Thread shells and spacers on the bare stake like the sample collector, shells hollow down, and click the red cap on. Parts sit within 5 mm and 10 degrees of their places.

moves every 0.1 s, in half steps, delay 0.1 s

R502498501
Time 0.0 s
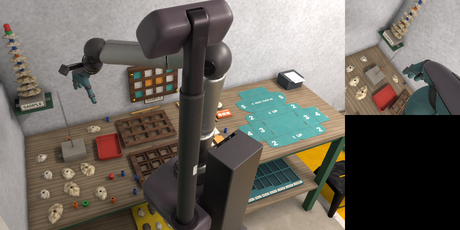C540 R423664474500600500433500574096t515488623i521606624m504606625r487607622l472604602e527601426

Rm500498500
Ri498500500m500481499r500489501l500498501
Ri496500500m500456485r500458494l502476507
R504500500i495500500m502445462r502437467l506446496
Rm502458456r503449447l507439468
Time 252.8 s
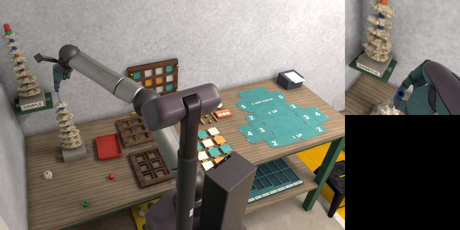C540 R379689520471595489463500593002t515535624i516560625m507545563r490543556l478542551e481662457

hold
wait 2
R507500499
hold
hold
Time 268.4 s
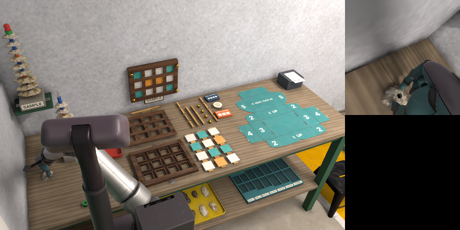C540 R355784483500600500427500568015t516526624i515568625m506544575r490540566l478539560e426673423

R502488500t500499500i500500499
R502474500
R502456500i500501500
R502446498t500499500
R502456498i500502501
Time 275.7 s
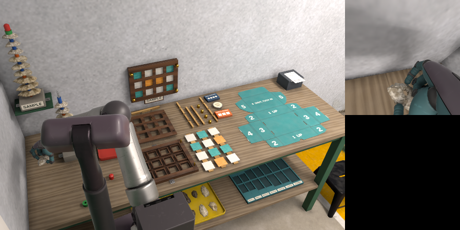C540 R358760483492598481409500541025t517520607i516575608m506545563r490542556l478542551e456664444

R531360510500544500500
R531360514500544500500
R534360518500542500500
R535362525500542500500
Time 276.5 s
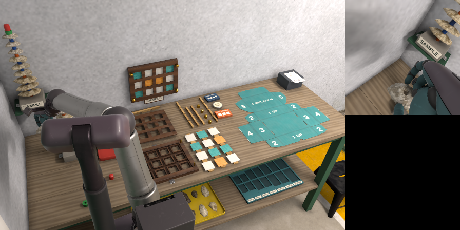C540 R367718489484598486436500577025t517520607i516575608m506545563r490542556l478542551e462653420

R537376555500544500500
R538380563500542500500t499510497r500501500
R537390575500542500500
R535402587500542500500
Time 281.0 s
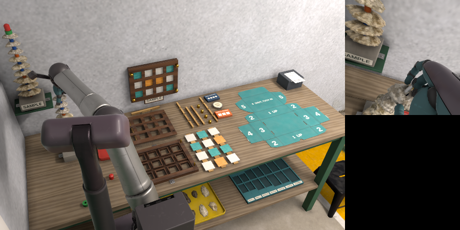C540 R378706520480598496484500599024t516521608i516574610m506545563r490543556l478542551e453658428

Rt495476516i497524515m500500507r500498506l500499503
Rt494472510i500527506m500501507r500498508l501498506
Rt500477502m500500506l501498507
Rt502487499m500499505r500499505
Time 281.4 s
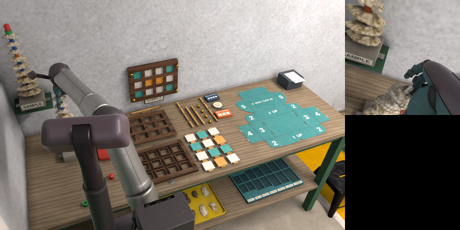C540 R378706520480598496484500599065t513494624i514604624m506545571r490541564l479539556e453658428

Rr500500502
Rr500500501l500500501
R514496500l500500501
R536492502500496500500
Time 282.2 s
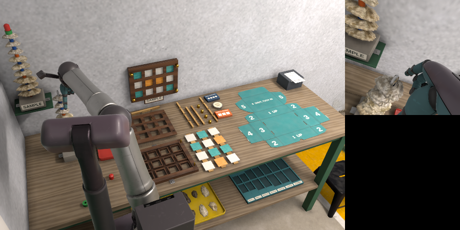C540 R390707521480598494475500597068t515490623i515603624m506544574r490541566l478539560e462654425

R601576450502456498500t500513501i500487501
R585588430502456498500i500489500
R567592412500456500500i500490499
R553590398500456500500t500502498i500489500
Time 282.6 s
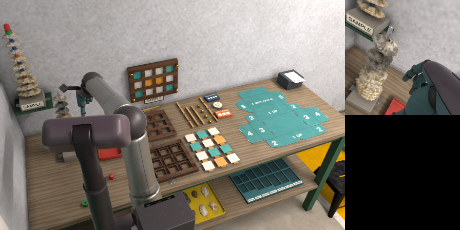C540 R404720512483598491454500589046t515504625i515586625m506544574r490541566l478539560e472651419

R542586388500456498500t500508499i500488500
R533582381500456498500t500511500i500495500
R524578376500456498500t500511500i500495500
R518576373500454500500t501500500
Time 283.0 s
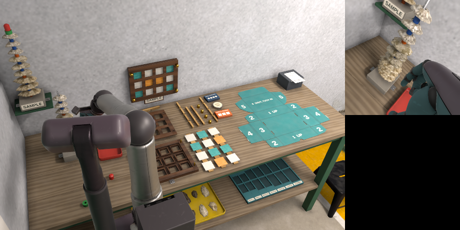C540 R409733494486598487435500576031t515514624i515577625m506544574r490541566l478539560e478649411

R512572371500454500500t500504500i501490499m500500498r500500499l501500499
R508570370502454500500i500498500m500499500r500500501l501500500
R504572370502454498500m500500501
R502574371502456498500i500501500m500500501r500500501
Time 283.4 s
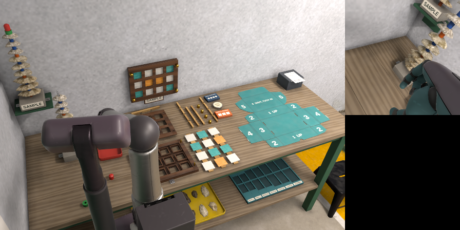C540 R410744474489598485418500558025t515517624i515572625m506543574r490540566l479539559e481648405

R500578373500456498500t500502500i500501500
R499584379500456500500t500502500
R498594389500456500500
R496604401500456500500
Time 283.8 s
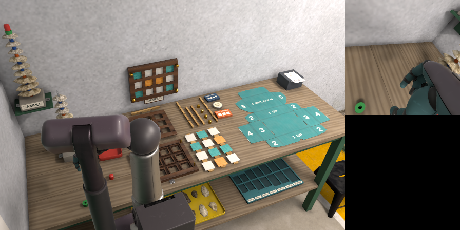C540 R410757455493598484407500537024t515519625i515573625m506543574r490540566l479539560e481648404

R498606421500458500500
R497598443500464500500
R500584464500472500500e461518586
R500566480e467518572
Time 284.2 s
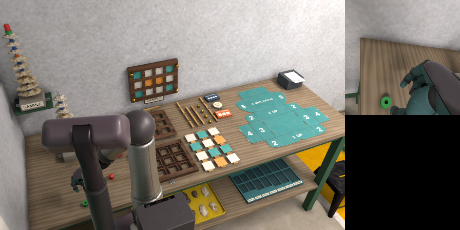C540 R409772445497598483402500518024t515519625i515573625m506543574r490540566l479539560e476650417

R503546490
R502526496502496500500
hold
hold
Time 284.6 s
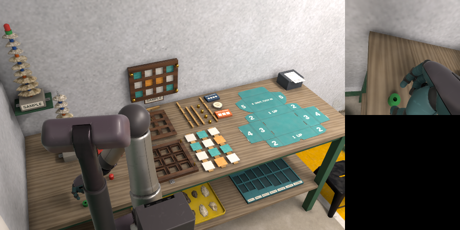C540 R409778444498598483401500514024t515519625i515573625m506543574r490540566l479539560e473652424

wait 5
R500498500
hold
hold
hold
R502522500
R502540500t500501500
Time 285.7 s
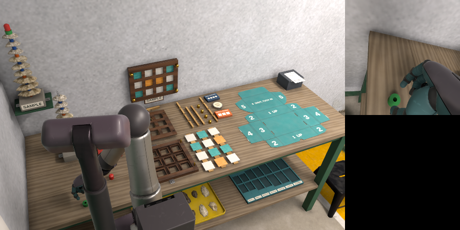C540 R409778444498599483401500514024t515519625i515573625m506543574r490540566l479539560e472652424

R502550500t500506499i500495499m500500499r500500499l500500499
R502542500t500501500i499500500m500501500l500501500
R502526500t500504499i500496499m500500499
R502512498t500499500i500501500m500500501l500500501
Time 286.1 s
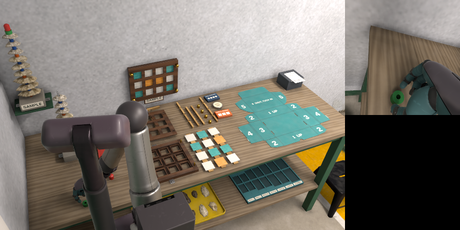C540 R409785444498599483401500514020t515522624i515572625m506544574r490541566l479539559e470655433

Rr500500501
Rt500503501i500498501
hold
Rt500504500i500496500
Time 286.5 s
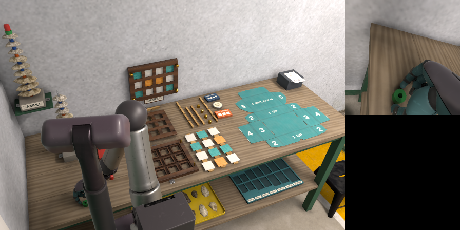C540 R409786444498599483401500514018t515524624i515571625m506543574r490540566l479539560e470656433

Rt500505500i500495500
Rt500505500i500495500
Ri500495500
Rt499500500i500499500
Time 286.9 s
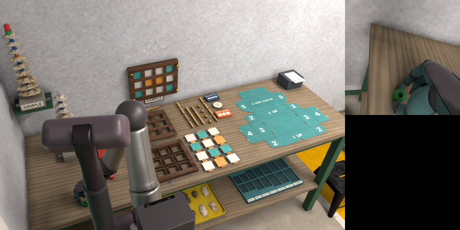C540 R409786444498599483401500514011t516529625i515566626m506543574r490540566l479539560e470656433

Rt500505498i501494498m500500499r500500499l500500499
Rt500511497i501489497m500500497r500500497l501500497
Rt502515496i502486496
Rt501514496m500500497r500500497
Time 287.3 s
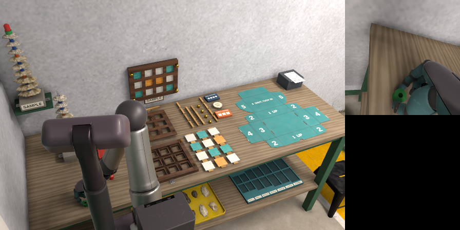C540 R409786444498599483401500514009t515530624i515564625m506544573r490540565l479539558e470656433

Rt501515496i502486496m500500497r500500497l501500497
Rm500500497
Rm500500497r500500497
Rm500500497r500500497l500500498
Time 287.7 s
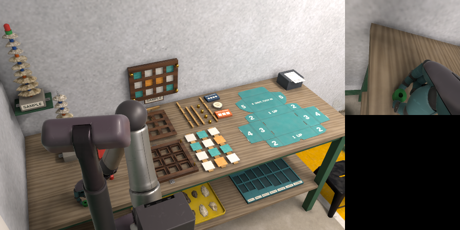C540 R409786444498599483401500514009t515530624i515564625m507544569r490540561l480539555e470656433

hold
Rm500500497r500501497l500500498
R502496500
R500478502m500500497l500501499
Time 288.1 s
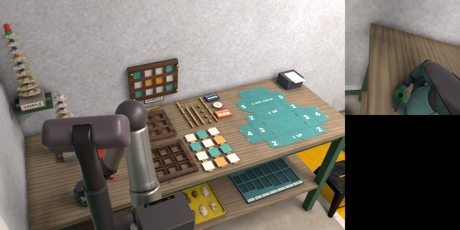C540 R409786444498599483401500514009t515530624i515564625m507544566r490540558l479539553e470656433

R497454506500502500500
R492422513500510500500m500501498r499501499l500501499
R487396525500520500500
R479378536500528500500
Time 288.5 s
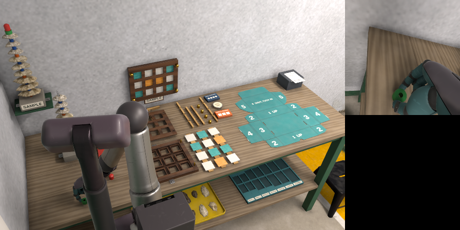C540 R408779445497599483401500516009t515530624i515564625m507544563r490541557l479540552e473652423

R476370547500532500500r500501499l500501499
R471368555500534500500
R468368561500534500500
R467370566500534500500
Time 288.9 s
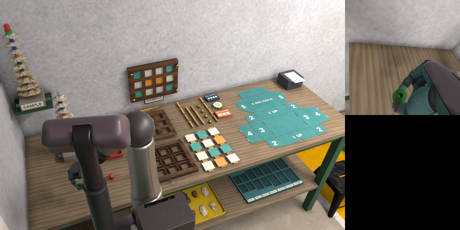C540 R404760453495599484405500532009t515530624i515564625m507545563r490542556l478541551e479649407

R465372570500534500500
R467374574498536500500
R464376576498536502500
R464378578500536502500
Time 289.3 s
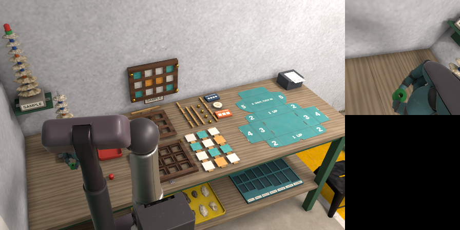C540 R398740463492599485412500548009t515530624i515564625m507545563r490542556l478541551e481648403

R464380580500536500500
R465382584500536500500
R465384586500536500500
R467386589500534500500
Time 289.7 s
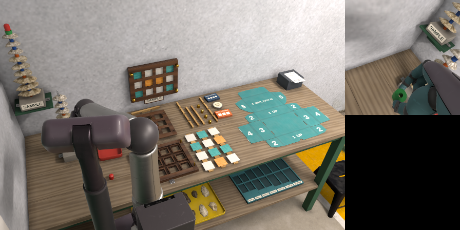C540 R392722476490599486423501563009t515530624i515564625m507545563r490542556l478541551e479649406

R467388591500534500500
R468390593500534500500
R468392597502536502500
R469396599502536502500
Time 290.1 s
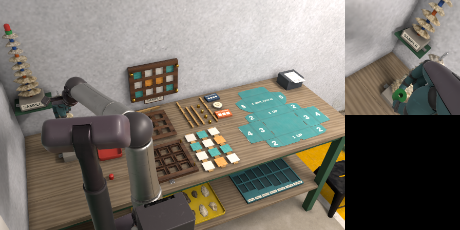C540 R387705490488599488435501576009t515530624i515564625m507545563r490542556l478541551e473650414

R469400603502534500500
R471408605500534500500
R474422608500532500500
R480450596500528500500
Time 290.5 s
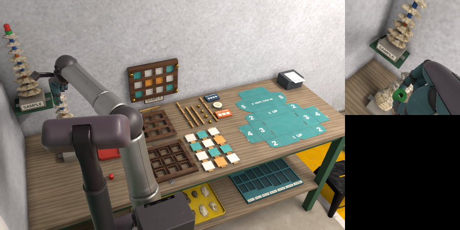C540 R381690506486599491450501587009t515530624i515564625m507545563r490542556l478541551e463654426

R486480581502522500500
R492506551502516502500
R496520530
R500518512
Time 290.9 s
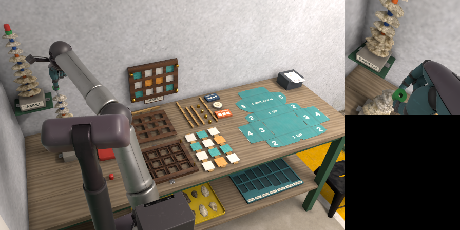C540 R379687519485599493461501592009t515530624i515564625m507545563r490542556l478541551e457659433

hold
hold
hold
hold
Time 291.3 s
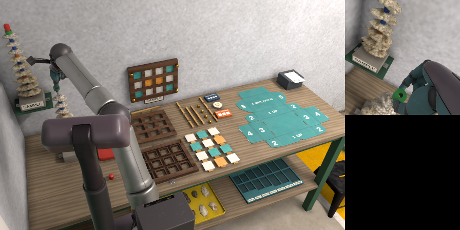C540 R378689520484598493462500593009t515530624i515564625m507545563r490542556l478541551e457659433

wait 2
R502500498
R502504498
R502506500
R502508500
R502510498500502500500
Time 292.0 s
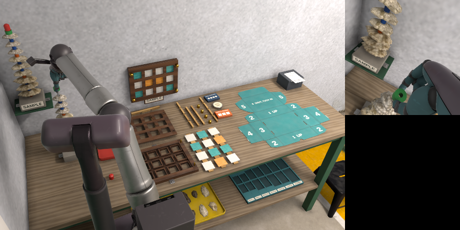C540 R378690520484598493462500592009t515530624i515564625m507545563r490542556l478541551e457659433

R504510499
R504508499
R504504499
hold
